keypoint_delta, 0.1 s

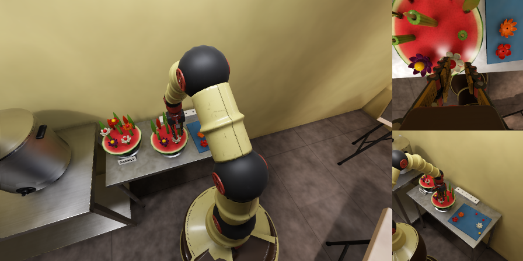R -106 785 561, 0 100 1, 96 0 27, 28. Camera 982, 0 80 60, 100 0 0

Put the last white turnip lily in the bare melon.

R542499523461501491539501510
